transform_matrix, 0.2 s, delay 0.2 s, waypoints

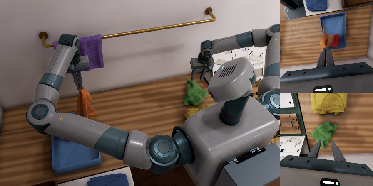R 615 -323 983, 14 -2 -99, 34 94 3, 46. L 633 385 1198, 0 0 -100, 18 98 0, 4. Base. Camera -296 489 2099, 62 -29 -73, -42 -91 0
right matrix: -0.930 0.341 0.140 0.615 0.341 0.940 -0.019 -0.323 -0.138 0.030 -0.990 0.983; gripper: 0.046
left matrix: -0.984 0.176 0.002 0.633 0.176 0.984 0.004 0.385 -0.001 0.004 -1.000 1.198; gripper: 0.004
base: 0.000 0.000 0.000

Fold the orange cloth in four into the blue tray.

right matrix: -0.924 0.355 0.142 0.615 0.356 0.934 -0.020 -0.323 -0.140 0.032 -0.990 0.983
left matrix: -0.984 0.176 -0.003 0.607 0.176 0.984 -0.002 0.318 0.003 -0.003 -1.000 1.205; gripper: 0.001
